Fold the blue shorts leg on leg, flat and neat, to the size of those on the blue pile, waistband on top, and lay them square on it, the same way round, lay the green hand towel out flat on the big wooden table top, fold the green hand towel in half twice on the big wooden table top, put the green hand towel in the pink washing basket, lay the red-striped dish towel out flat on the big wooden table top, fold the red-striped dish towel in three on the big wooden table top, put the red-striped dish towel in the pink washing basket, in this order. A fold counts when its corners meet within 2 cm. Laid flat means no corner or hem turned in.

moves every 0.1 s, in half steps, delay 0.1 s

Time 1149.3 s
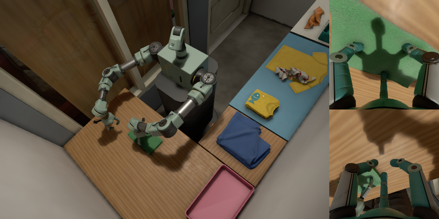C562 R353825392500600500523500597033t500476647i521512647m479512647e361769462 L405850374499600500597501523098t500555647i552469647m452470646e464758353

L528510489500520498500i501502500
L529510487500522498500t500499500i497504500m503505500
L531510487500524498500t500494500i492506501m509508500
L533510487500526498500t500494500i490507501m510508500
L535510488498528498500i492506500m507507500
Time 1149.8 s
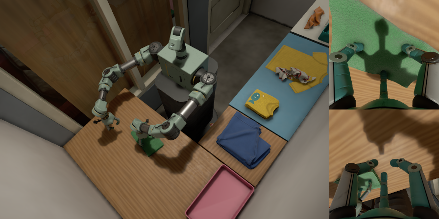C562 R353825392500600500523500597033t500476647i521512647m479512647e361769462 L409850372499600500600501507089t500550646i549471647m457473646e468759349

L537510488498530498500t500497500m505505500
L537510488500532498500t500498500i495504500
L539510486500534498500t500498500m503504500
L539510486500534498500
L541510487500536498500
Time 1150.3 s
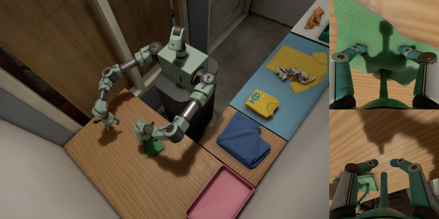C562 R353825392500600500523500597033t500476647i521512647m479512647e361769462 L415850370499600500599501483079t500545646i544472646m461475646e474759345

L541510485500538498500
L543510485498540498500t500501501
L545512483498540498500
L547512484498540498500
L549510484500542498500t500501500
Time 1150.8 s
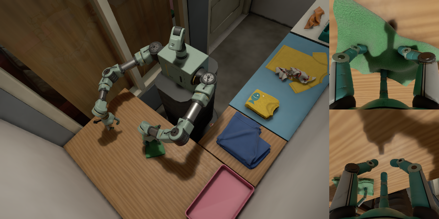C562 R353825392500600500523500597033t500476647i521512647m479512647e361769462 L423850367499600500590501456077t500543646i543472646m461476646e481760340

L552510482500542498500
L554512483500542498500
L556512483498542498500
L556510483498540498500
L555510485498540498500
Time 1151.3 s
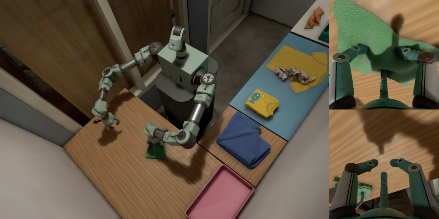C562 R353825392500600500523500597033t500476647i521512647m479512647e361769462 L432850363499600500572501431076t500542646i541472646m461476646e490761336

L555510485500540498500
L555510485500538498500
L555510487500536498500
L550510490498536498500
L548510492498534498500
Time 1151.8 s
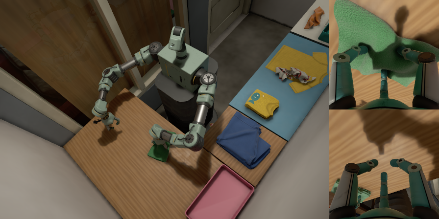C562 R353825392500600500523500597033t500476647i521512647m479512647e361769462 L442850361499600501551501414075t500542646i540473646m460477646e500762333

L546510494498532498500
L545510495498530498500
L543510497500528498500
L541510499500524498500
L540510501500518498500t500501501
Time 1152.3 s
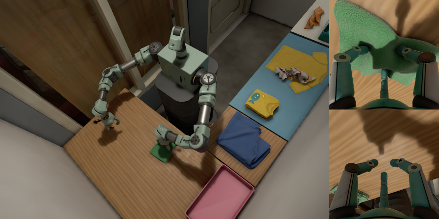C562 R353825392500600500523500597033t500476647i521512647m479512647e361769462 L449850360499600501531501405075t500543646i539474646m460478646e507762331

L540510503498512498500
L538510504
L535510506
L535510508i503502500m504501500
L535510508
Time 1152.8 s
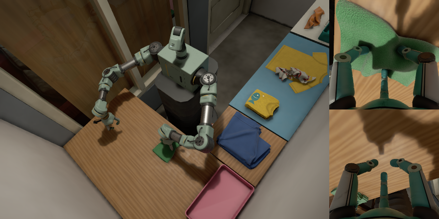C562 R353825392500600500523500597033t500476647i521512647m479512647e361769462 L456850360499600500526500403074t500544647i538475646m460478646e512762330

L535510508
L533510508i503501501
L531510509
L529510511t500499500
L528510513
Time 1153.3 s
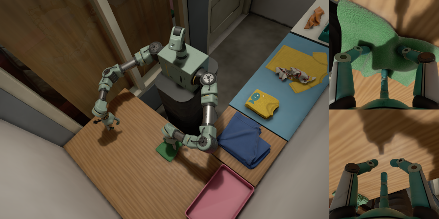C562 R353825392500600500523500597033t500476647i521512647m479512647e361769462 L461850362499600500526500403072t500544647i537477646m460479646e516762329

L526510513
L526510513
L524510512
L522510512
L521510510
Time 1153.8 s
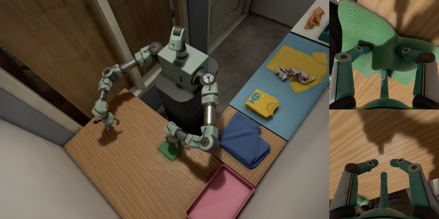C562 R353825392500600500523500597033t500476647i521512647m479512647e361769462 L464850363499600500526500403071t500543646i537477646m461479646e519762329

Lm504500501
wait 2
L510508504
Lt500502500i505498501m501499500
L510506504t500508501i509496501m495495501
Lt500514500i513494501m490492500
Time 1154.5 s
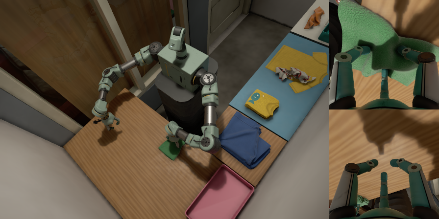C562 R353825392500600500523500597033t500476647i521512647m479512647e361769462 L465850364499600500526500403074t500545646i538477646m460479646e519762329

Lt500515500i513493501m489491500
Lt500513499i513494500m489491500
Lt500509500i511495500m490492500
Lt500507500i510495500m492493500
Lm492494500
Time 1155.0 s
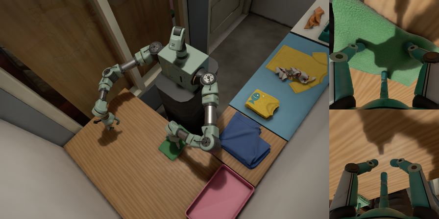C562 R353825392500600500523500597033t500476647i521512647m479512647e361769462 L466850364500600500526500403102t500561647i551470647m450471647e520762329

Li507496500m492494500
Li507497499
Lm493494499
Lt500502499m493494499
hold
Lt500502500i504498500
Lt500502500
hold
Lt500501500i503499500
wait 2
L504494503t500501501i502499500
L504482503
L502472502t500500501i502500500
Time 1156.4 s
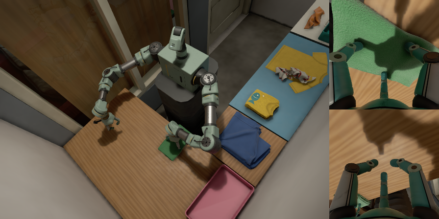C562 R353825392500600500523500597033t500476647i521512647m479512647e361769462 L466849364500600500526500403107t500560647i553469646m446468646e520761329

L502470502t500497500i496502500m504503500
L502476502t500492500i489506501m514509501
L502486502t500485499i480511499m523514499
Lt500484499i479512499m522513499
Lt500506500i507496500m493496500
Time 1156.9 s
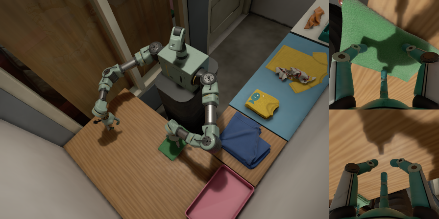C562 R353825392500600500523500597033t500476647i521512647m479512647e361769462 L466845364500600500526500403072t500547646i537479646m463478646e520758329

hold
Lt500513500
hold
hold
L500498502m499500500
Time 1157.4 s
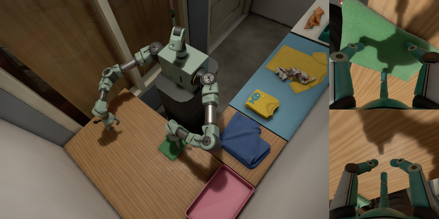C562 R353825392500600500523500597033t500476647i521512647m479512647e361769462 L466845364500600500526500403102t500559647i551471647m449470647e520758329

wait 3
L496492501500500502500t500495500i497502500m503502500
L492484501497502504500t500487500i490506500m510506500
L484472497495504507500t500488500
L480464497490506509500i490506500m510506500
L476458496490506511500t500496500i496502500m504502500
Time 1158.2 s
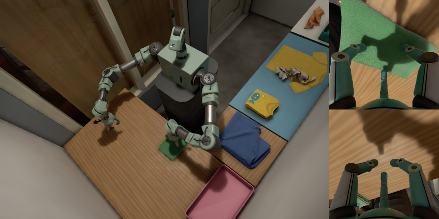C562 R353825392500600500523500597033t500476647i521512647m479512647e361769462 L464842364498600498525499403081t500548647i543476647m457475647e519756329

L472458497488506512500t500497500i496502500m504502500
L472468497487504514500i496502499m504502499
L472476495485504516500t500490498i486508497m514508497
L476484496485502516500t500497499i496502499m504502499
L476486496485502516500t500500501i502499500m498499500
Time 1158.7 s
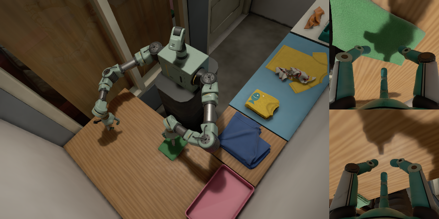C562 R353825392500600500523500597033t500476647i521512647m479512647e361769462 L458835362488599489521492403061t500540646i532481645m468481645e517753329

L478490498485500516500t500504501m494497501
L478490496485500518500i504498501m496498501
L480492497485500518500
L480492497485500518500
L480494497485500516500
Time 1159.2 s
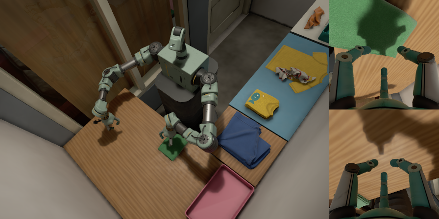C562 R353825392500600500523500597033t500476647i521512647m479512647e361769462 L452833361476594478523484404069t500543647i537479646m463479646e515755329

L482494499485500516500
L484496499487500514500
L488496500487500514500
L492496501490500511500
L496498499492500509500
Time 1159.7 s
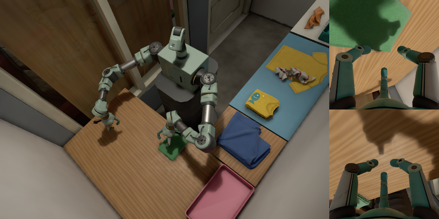C562 R353825392500600500523500597033t500476647i521512647m479512647e361769462 L448833360465589469525477406069t500543647i537479647m463479646e513758330

L498498502
hold
hold
B499500500
B493500500
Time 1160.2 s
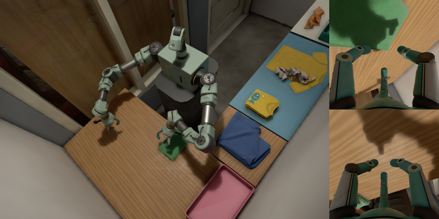C562 R353825392500600500523500597033t500476647i521512647m479512647e361769462 L447833360463587467525475407069t500543647i537479647m463479646e513759330

B480500500
B465500501
B453500501
B443500501
B437500500
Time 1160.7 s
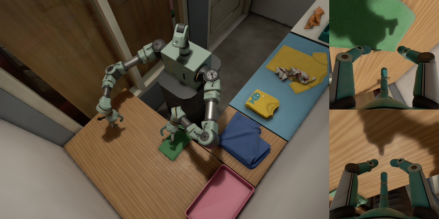C562 R363825403500600500523500597033t500476647i521512647m479512647e373768477 L458832371463587467526475407069t500543647i537479647m463479646e526759343

B436500501
B438500501
B444500501
L498500498 B453500500
B466500501
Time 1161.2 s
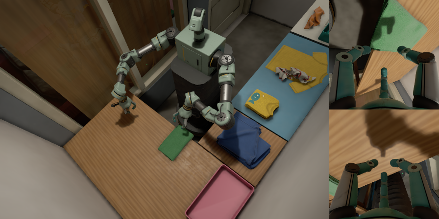C562 R385824426500600500522500597033t500476647i521512647m479512647e394769497 L479832394463587467526475407069t500543647i537479647m463479646e546759365

B480500501
hold
hold
hold
hold
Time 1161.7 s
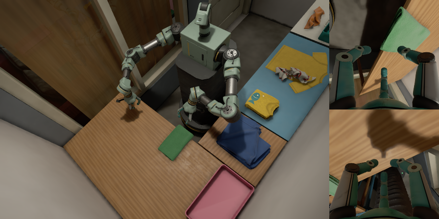C562 R389825430500600500522500597033t500476647i521512647m479512647e398769500 L484833398463587467526475407069t500543647i537479647m463479646e550759369

hold
hold
hold
hold
hold
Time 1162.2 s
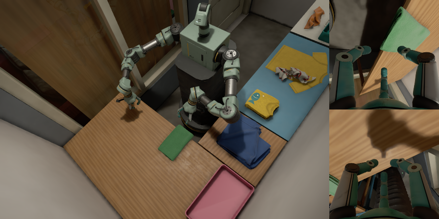C562 R390825430500600500522500597033t500476647i521512647m479512647e397769501 L484832399463587467526475407069t500543647i537479647m463479646e550759369

L502502502498500502500
L501504504495500505500
L503512505492500509500
L501518504490500512500
R502496502 L501524504485500516500
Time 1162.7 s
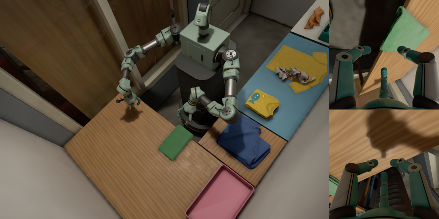C562 R389825430500600500522500597033t500476647i521512647m479512647e397769501 L484834399460585464527473407069t500543647i537479647m463479646e550763369

L499528504483500517500
L501530504483500519500
L501532504483502519500
L501532504483502519500
L501534504483500519500
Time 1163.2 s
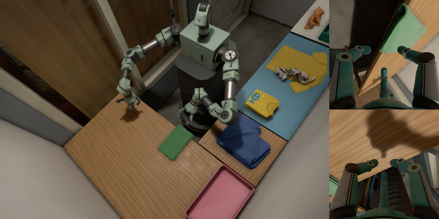C562 R389825430500600500522500597033t500476647i521512647m479512647e397769501 L484840399450574455530466411069t500543647i537479647m463479646e551776371

L499534504483500519500
L499534504483500519500
L500534502483500519500
L500534502483500519500e503548517
L500532500485500518500e499542518
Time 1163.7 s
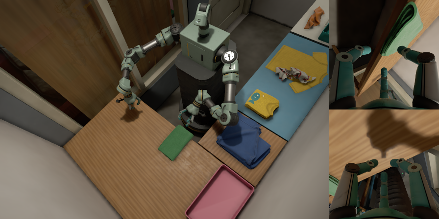C562 R389825430500600500522500597033t500476647i521512647m479512647e397769501 L483848399440559446536460416069t500543647i537479647m463479646e553790376

L500530500485500516500e497536516
L502524500490500512500
L502516502492500511500
hold
L502502502
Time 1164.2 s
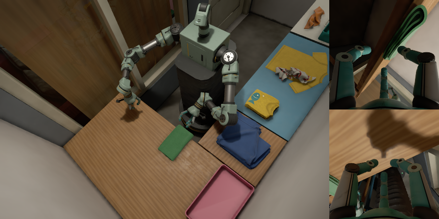C562 R389825430500600500522500597033t500476647i521512647m479512647e397769501 L483854399435548441540456420069t500543647i537479647m463479646e553797379

hold
hold
L500498500
L498496500
L496496497
L493496495
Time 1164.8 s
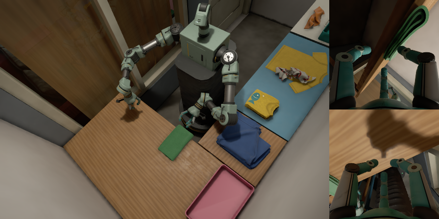C562 R389825430500600500522500597033t500476647i521512647m479512647e397769501 L482854398434547441540456420069t500543647i537479647m463479646e553796379

L491496492
L491496492
L491496492
L491496492498500500500
L491496492
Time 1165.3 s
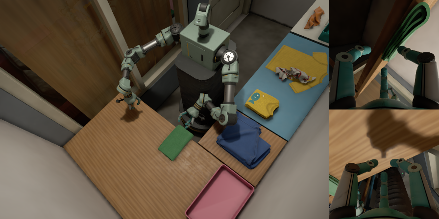C562 R389825430500600500522500597033t500476647i521512647m479512647e397769501 L480854397434547441540456420069t500543647i537479647m463479646e552795378

L491496492
L491496492
L491496492
L491496492e503494496
L491496492e506500499
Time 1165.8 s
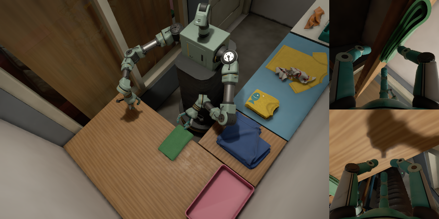C562 R389825430500600500522500597033t500476647i521512647m479512647e397769501 L478853394434547441540455420069t500543647i537479647m463479646e551794378

L491496490
L491496490
L491496490
L491496492
L491496492
